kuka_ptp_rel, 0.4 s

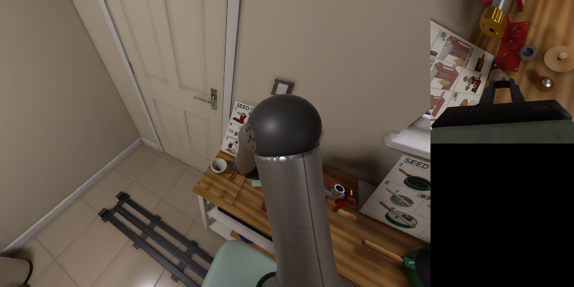R joints -53 34 -13 128 -65 38 -4, 431 149 929, 44 -48 -76, -89 -35 -30, 30. Torso joints 580. Base. Head 29 49. Camera 0 188 1588, 57 32 -75, 49 -87 0

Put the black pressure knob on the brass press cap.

PTP_REL {A1 2.40, A2 -2.35, A3 -4.64, A4 -2.76, A5 4.60, A6 3.86, A7 8.76}
GRIP(0.7)
